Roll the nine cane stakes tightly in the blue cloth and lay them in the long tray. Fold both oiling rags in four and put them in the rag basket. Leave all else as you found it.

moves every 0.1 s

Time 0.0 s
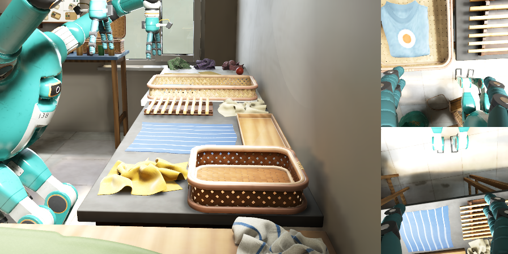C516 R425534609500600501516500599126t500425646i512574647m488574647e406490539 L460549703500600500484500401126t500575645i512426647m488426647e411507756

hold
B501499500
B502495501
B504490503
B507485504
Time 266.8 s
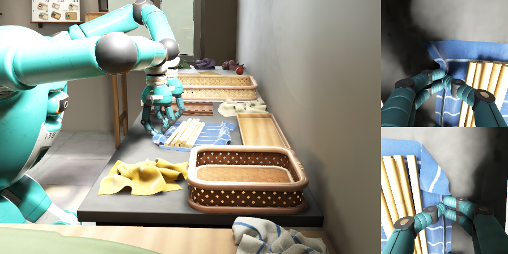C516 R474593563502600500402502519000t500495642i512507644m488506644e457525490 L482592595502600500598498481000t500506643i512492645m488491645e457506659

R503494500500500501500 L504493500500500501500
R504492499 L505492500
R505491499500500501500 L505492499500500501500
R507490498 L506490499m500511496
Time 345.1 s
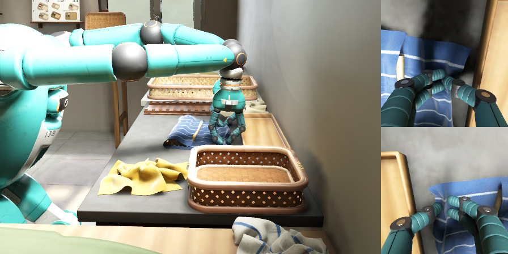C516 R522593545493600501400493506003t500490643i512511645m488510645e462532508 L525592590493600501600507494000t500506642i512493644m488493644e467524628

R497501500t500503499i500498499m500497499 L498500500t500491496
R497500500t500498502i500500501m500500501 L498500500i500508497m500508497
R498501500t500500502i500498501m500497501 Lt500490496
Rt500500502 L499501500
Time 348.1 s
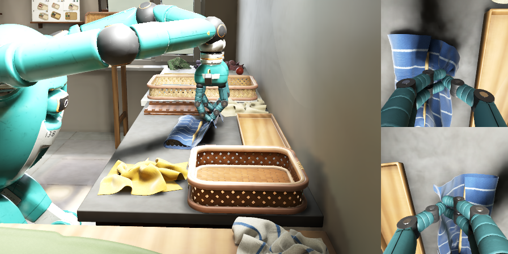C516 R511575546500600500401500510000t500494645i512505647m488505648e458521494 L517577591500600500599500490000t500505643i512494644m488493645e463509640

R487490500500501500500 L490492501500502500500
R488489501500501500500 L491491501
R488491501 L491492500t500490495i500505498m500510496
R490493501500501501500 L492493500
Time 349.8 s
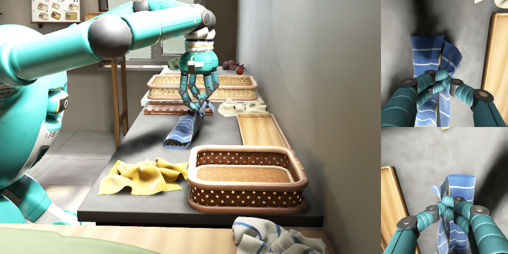C516 R501567546500600500401500512000t500494645i512505647m488505648e454516488 L509570591500600500599500487000t500504642i512498643m488493645e460503646

R498500500500501500500 L498501500e499497501
R496500501 L496501501500501499500e498495503
R493501501500502499500 L493501501500502499500e497496506
R489502501500503498500 L490502502500502499500e496497509
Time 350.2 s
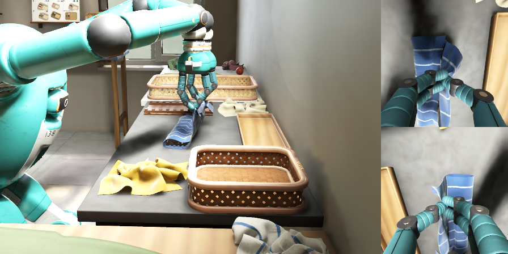C516 R500567546500600500401500513000t500494645i512505647m488505648e454515487 L508570591501600500599499486000t500504642i512498643m488493645e459502647

R487501502500502498500 L489501502500502498500i500505498e495495510
R487501502500502498500 L488502502500503497500e495495510
R486503502500502497500 L487503502500502497500e494494510
R485505502500501496500 L487504502500501497500
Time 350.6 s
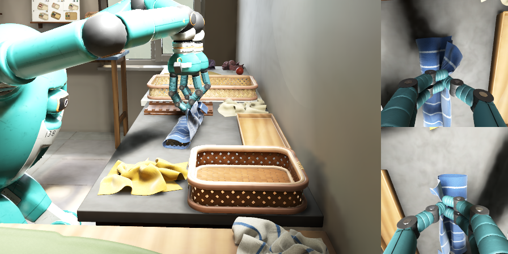C516 R494568547505600500402505517000t500494645i512505647m488505648e452514484 L502572592505600500598495482000t500504642i512498644m488493645e457500652

R484505502500500496500 L487503502500500496500
R483505503499500496500 L486504502499500496500
R484506503499500496500 L487505502499500496500
R484507502500500496500 L487506502500500496500
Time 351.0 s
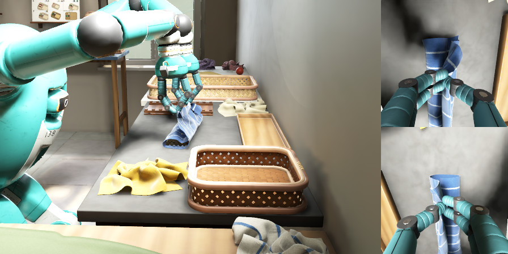C516 R487570549511599499402511517000t500494645i512505647m488505648e450514480 L496573593511599499598489482000t500504642i512498644m488493645e454498656

R485509501500500496500 L488507501500500495500
R486510502500500495500 L489507501500500495500
R488511502500500495500 L490508502500500496500
R489513502500500495500 L490510502500500495500
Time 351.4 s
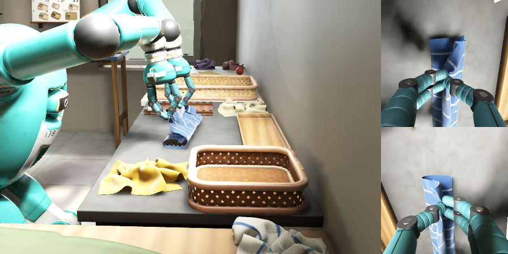C516 R481575549519598499403519517000t500494645i512505647m488505648e449515478 L491577594518598499597482482000t500504642i512498644m488493645e452496659

R490513501500500496500 L491510501500500495500
R490512501500500496500 L492509501500500496500
R492511501500500496500e500501500 L494508501500500496500t500490495
R495511501499500496500e501500502 L495507501499500496500
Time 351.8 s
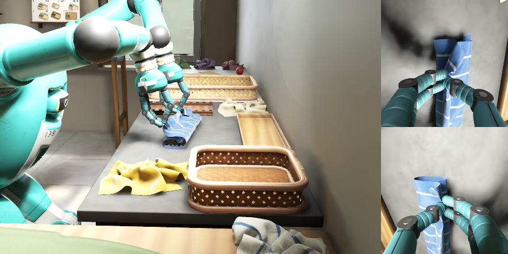C516 R477580550525597499405525517000t500494645i512505647m488505648e449516477 L488581594526597499595475482000t500504642i512498644m488493645e452496660

R496510501499500496500 L496507500499500497500
R496510501500500497500 L497507500500500497500i500506498m500511496
R498510500500500497500 L497506500500500497500
R500510500500500497500 L498506500500500497500
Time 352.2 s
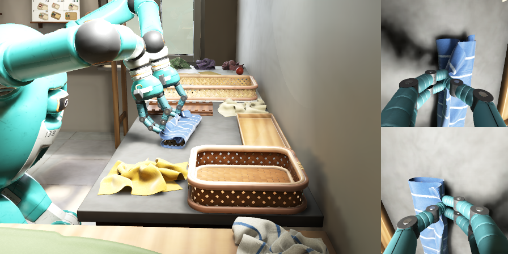C516 R475585550530595498406530517000t500494645i512505647m488505648e450518478 L487583594530595498594470483000t500504643i512499644m488493645e452497661

R500509500 L499506501t500489494i500506497e500499498
R501508500500500499500 L499506500500500499500
R502508499500500498500 L499505500500500498500
R502508499 L499506500
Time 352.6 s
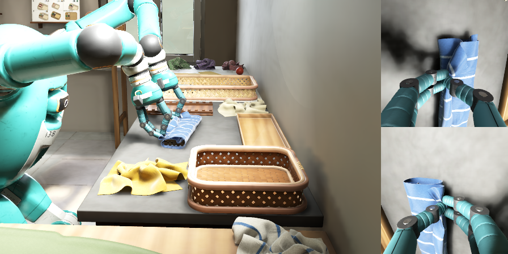C516 R476588550533594498407533517000t500494645i512505647m488505648e451520478 L486586595533594498593467483000t500504643i512499644m488494645e452497660

R501506500500500499500 L499504500
R501504500 L500503500m500511495
L500502500500500499500
hold
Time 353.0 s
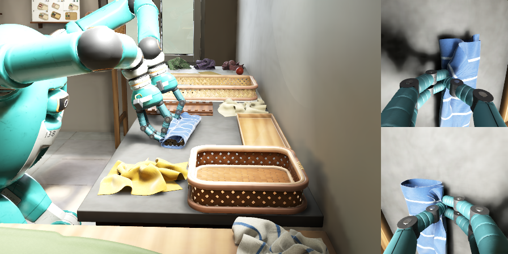C516 R476590550534594498407534517000t500495645i512505647m488505648e451521478 L486587595534594498592466483000t500504643i512499644m488494645e453497660

hold
hold
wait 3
R499501500t500515492i500488494m500486493 L500500500t500490495i500504498m500510496
Rt500507496i500495497m500494496 L499500500t500497499i500499500m500504498
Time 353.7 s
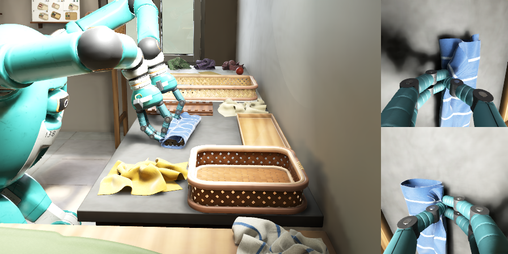C516 R476590550534594498407534517000t500495645i512505647m488505648e451521478 L486587595534594498592466483000t500504643i512499644m488494645e453497660

R498501500t500496499i500504499m500504498 L498500501t500506502i500491502m500497501
Rt500492500i500507500m500507499 L498500501t500509502i500489502m500494501
R498500501t500491501i500508500m500508500 L498501500t500512502i500489502m500492501
R498500501t500491501i500507500m500507500 L498501500
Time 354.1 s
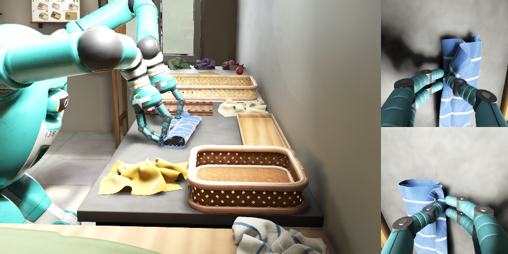C516 R475590550534594498407534517005t500489645i512510646m488510646e451521478 L485587595534594498592466483006t500512645i512489646m488489646e452497660

R498500500t500492501i500506500m500506500 L498500500t500506501i500495501m500495500
R498500500t500493500 L498500501500500501500
R498500500500500501500t500493500i500504500m500503500 L498499501t500504500i500497500m500497500
R497499501500500502500i500502500 L497499501500500502500t500502500
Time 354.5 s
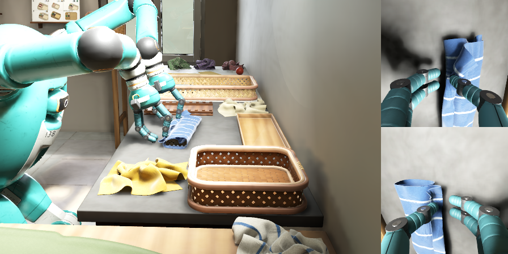C516 R474590550533594498407533517019t500480645i512516646m488516646e451521478 L484587595534594498593467483016t500518645i512484647m488484646e452497660

R497498501500500502500i500503500m500503500 L497499500500500503500t500502500i500497500m500497500
R497498501500500503500t500501500 L497498500500500503500m500498500
R497498500500500503500t500501500i500503500m500503500 L497498501500500503500t500502500i500497500m500497500
R497498500500500503500 L497497501500500503500t500502500m500498500
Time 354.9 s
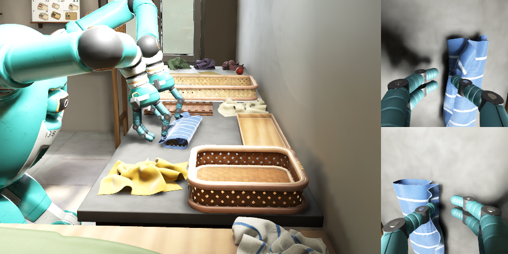C516 R473589551530596498406529517023t500478645i512519646m488519646e451521478 L483587595529596498594471483021t500519645i512482647m488481646e452497661

R497497500500500503500t500499500i500503500m500503500 L498497501500500503500t500503500i500497500m500497500
R498495501500500504500 L499495500500500503500
R499494501500500504500t500497500i500503500m500504500 L499494500500500504500t500504500i500496500m500496500
R500493500501500504500 L500493500500500505500m500497500
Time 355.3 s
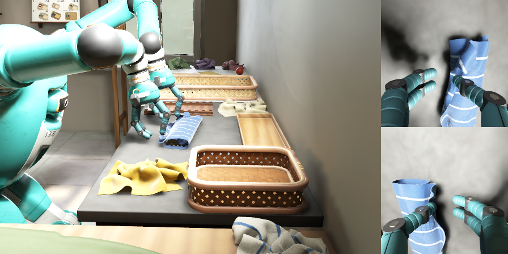C516 R472587551524597498405524517027t500477645i512522646m488522646e451520478 L482585596524597498595476483027t500523645i512479647m488478646e451497662

R500493500501500505500t500496500i500504500m500504500 L500493500501500504500t500504500i500496500m500496500
R500493500500500505500 L500494500501500504500
R500493500500500504500t500496500i500504500m500504500 L500494500500500504500t500504500i500496500m500497500
R500494500500500504500e499494501 L499494500500500504500
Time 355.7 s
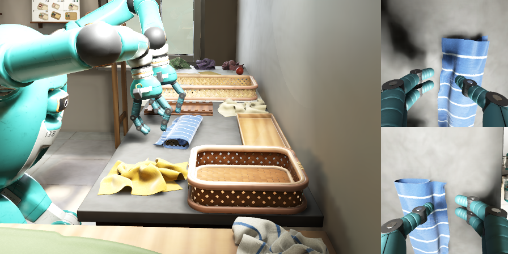C516 R472584551518598499403518517035t500473645i512525646m488526646e450519478 L482582596518598499597482482035t500527645i512475647m488474647e451496662

R500495500500500503500i500503500 L500494500500500504500m500498500
R500496500500500502500t500499500 L500496500m500498500
R500498500t500499500i500501500 L500498500500500501500i500499500
R500499500500500501500
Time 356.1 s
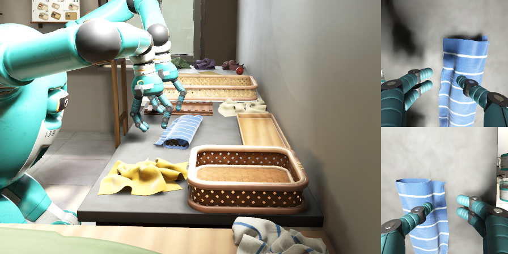C516 R472583551514599499403514518039t500471645i512528647m488528646e450517478 L481580596514599499597486482039t500529645i512473647m488472647e451496662

hold
hold
R501500500t500499500i500501500m500501500 L501501500t500501500i500499500
R502500500t500497500i500502500m500503500 L502501500500500501500t500503500i500497500m500498500
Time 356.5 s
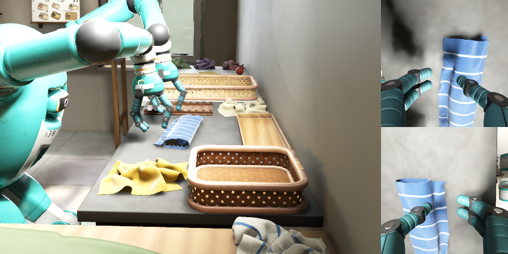C516 R472582551514599499402514517040t500471645i512528647m488528646e450517478 L482580596514599499597486482040t500529645i512472647m488472647e451496662

R504501501500500501500 L504501499
R506501501t500496500i500504500m500504500 L506501498500500501500t500504500i500496500m500496500
R508500501500500502500m500503500 L507501498500500502500t500503500i500497500m500496500
R509500501500500502500t500496500i500504500m500504500 L508501498500500502500t500504500i500496500m500496500
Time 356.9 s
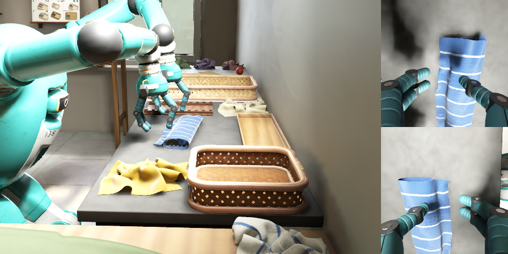C516 R475583551511599499402511517048t500467645i512532647m488532646e451518479 L484580595511599499598489482048t500533645i512468647m488468647e452497661

R510501501500500502500t500496500i500504500m500504500 L509501498500500502500t500504500i500496500m500496500
R510501501500500502500t500496500i500504500m500504500 L508502498500500502500t500504500i500496500m500496500e503501493
R509500501500500502500t500496500i500505500m500505500 L508502498500500502500t500505500i500495500m500495500
R509500501500500502500t500496500i500504500 L508501498500500502500
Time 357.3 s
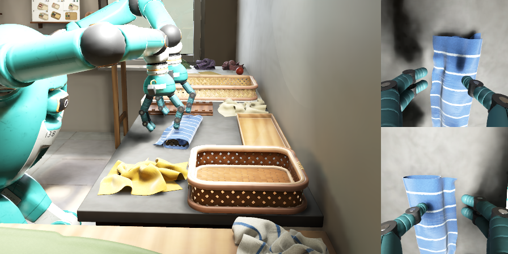C516 R479583552508600499402508517057t500462645i512536647m488537646e452519481 L488581594508600499598492482057t500538645i512463647m488463647e454498658

R510500501t500495500i500505500m500505500 L508501498500500502500t500505500i500495500m500495500
R509501501500500502500i500504500 L509502497m500496500
R509501501501500502500t500495500i500505500m500505500 L509502497500500502500t500505500i500495500m500495500
R509501501501500502500i500504500 L508502498m500496500
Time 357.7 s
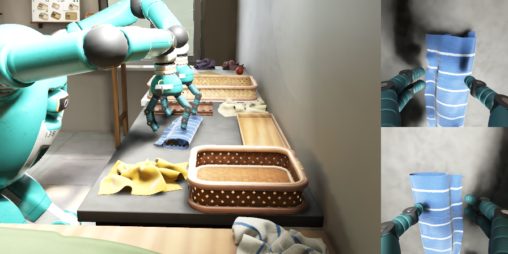C516 R482583552506600500402505517065t500458645i512541647m488540646e453520482 L491582593506600499598494482065t500542645i512459647m488459647e456500656

R510501501500500502500t500495500i500505500m500505500 L508501498500500502500t500505500i500495500m500495500
R510501501500500502500m500504500 L508501498501500502500
R509501501500500502500t500495500i500505500m500506500 L508502498501500502500t500505500i500495500m500495500
R509500501500500502500m500504500 L508502498500500502500
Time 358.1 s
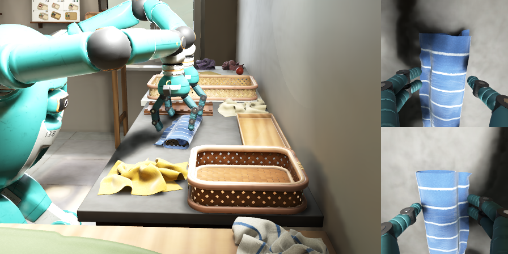C516 R487584552502600500402502518077t500452645i512546647m488547647e454522484 L495582592502600500598498482077t500548645i512454647m488454647e457502653

R508501501t500496500i500505500m500505500e502498506 L508503498t500504500i500495500m500495500
R507503501500500501500t500497500 L507504498500500501500t500503500
R505505501t500497500i500503500m500503500 L504505499500500501500t500503500i500497500m500497500
R503507500 L502507499
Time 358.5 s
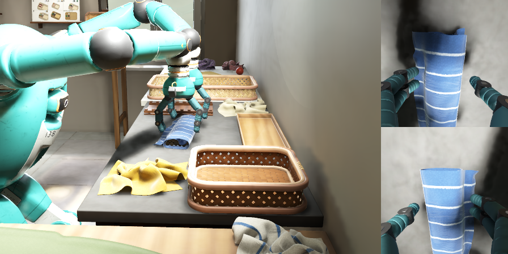C516 R490585553500600500402500517084t500449645i512550647m488550647e455522486 L497584591500600500598500482084t500551645i512450647m488450647e459504651

R502508500 L501509500
R501509500 L501509500
R500510500 L500509500
R500510500 L500510500
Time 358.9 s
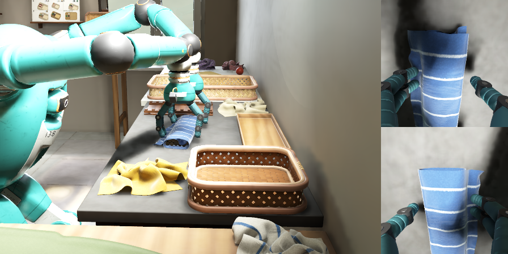C516 R490589553500600500402500517085t500448645i512550647m488551647e456524486 L498588591500600500598500482085t500552645i512450647m488450647e460506651

R500509500 L500509500
R500507500 L500507500
R500505500 L500505500
R500503500 L500504500
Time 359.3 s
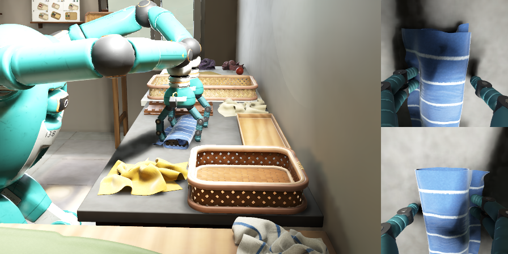C516 R490592553500600500402500517085t500448645i512550647m488551647e456526486 L498591591500600500598500482085t500552645i512449647m488449647e461508650

hold
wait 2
Ri500501500
R500501500t500501500i500499500m500499500 Lt500499500
R500501500500500501500 L500501500500500500500
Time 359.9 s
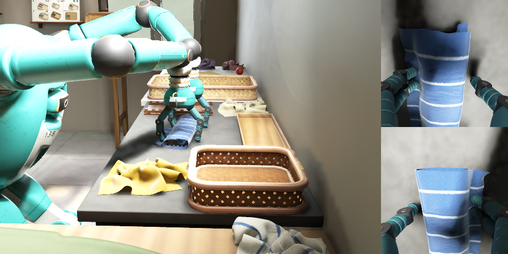C516 R490592553500600500402500517085t500448645i512551647m488551647e456526486 L498591591500600500598500482085t500552645i512449647m488449647e461508650

Rt500502500 L500501500500500501500t500497500i500501500m500501500
R500501500500500501500t500507500i500496500m500495500 Lt500493500i500504500m500504500
R500501500500500501500t500504500m500496500 L499502500500500501500t500496500i500505500m500505500
R500501500500500501500t500503500i500496500m500496500 L499502500500500501500t500497500i500504500m500504500
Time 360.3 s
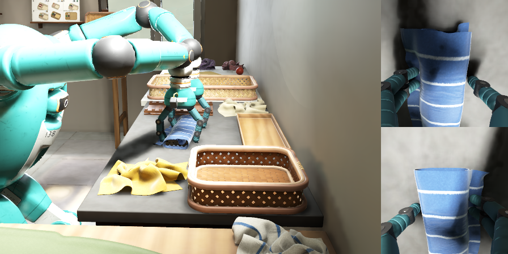C516 R490592553498600500402498518079t500452645i512549647m488549646e456526487 L498591591499600500598501482079t500547645i512451647m488451647e461508650

Rt500498500i500498500 Lt500503500i500502500m500502500
Rt500499500i500498500m500498500 Lt500501500i500502500m500502500
Rt500506500i500494500m500493500 Lt500495500i500507500m500506500
Rt500512500i500490500m500489500 Lt500489500i500510500m500510500
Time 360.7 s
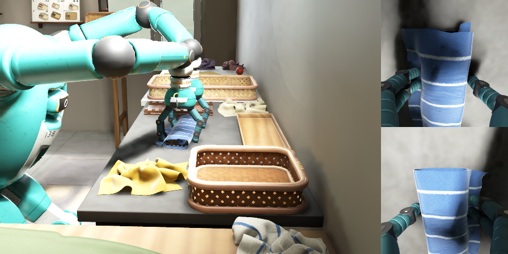C516 R490593553498600500402498518072t500455645i512544646m488544646e456527487 L497592591498600500598502482074t500546645i512455646m488455646e461508650

Rt500516498i500487499m500486499 Lt500484499i500514500m500514500
Rt500510499 L501501501500500501500t500501500i500500501m500500501
Rt500504500i500494500m500494500 Li500496500m500496500
Rt500502500 L501502500t500508500i500494500m500494500
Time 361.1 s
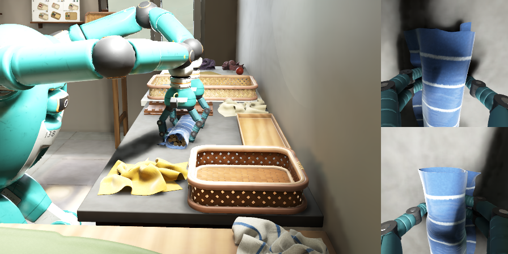C516 R490593553498600500402498518052t500465645i512534646m488535646e456527487 L497591591497600500598503482066t500542645i512458647m488458647e461509650

Rt500501500i500497500m500497500 Lt500507500m500495499
Rt500501500i500498500m500497500 Li500497500m500498500
Lt500502500i500499500m500501500
Rt500499500i500500501m500500501 Lt500496500i500503500m500503500
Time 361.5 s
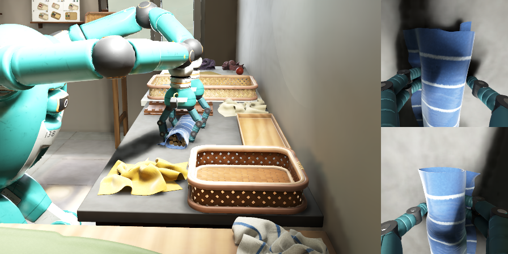C516 R490592553498600500402498518051t500465645i512533646m488533646e456527487 L497592591497600500598503482072t500545645i512456647m488456647e461509650

Rt500495501i500505501m500504501 Lt500491500i500506500m500506500
Rt500493500i500508500m500508500 Lt500486499i500510499m500509499
Rt500493500i500509500m500509500 Lt500501500i500501500m500500501
Ri500508500m500508500 Li500498500m500497500
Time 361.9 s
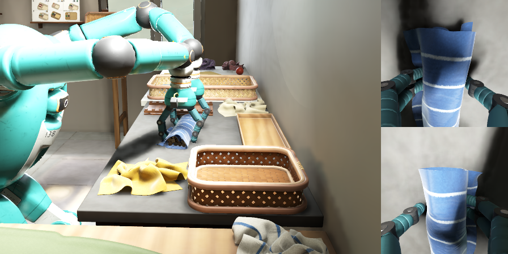C516 R490592553498600500402498518065t500458645i512540647m488540646e456527487 L498592591497600500598503482060t500538645i512461646m488461647e461509650

Ri500506500m500506500 Lt500508501i500495501
Lt500506501m500496500
Rt500501500i500501500m500501500 Lt500504501m500499500
Rt500504500i500497500m500497500 Li500499500m500501500
Rt500502500i500498500m500498500 Lt500500501i500501500m500502500
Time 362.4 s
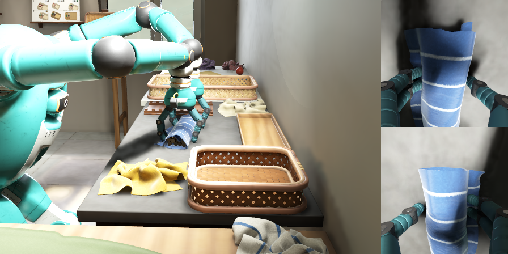C516 R490593553498600500402498518068t500458645i512544647m488543646e456527487 L497591591497600500598503482068t500543646i512458647m488458647e461509650

Rt500502500i500498500m500498500 Lt500497500i500502500m500503500
Rt500507500i500494500m500494500 Lt500491499i500507499m500506500
Rt500501500i500499500m500499500 Lt500485498i500511499m500511499
Rt500505500i500496500m500495500 Lt500485498i500512499m500511499
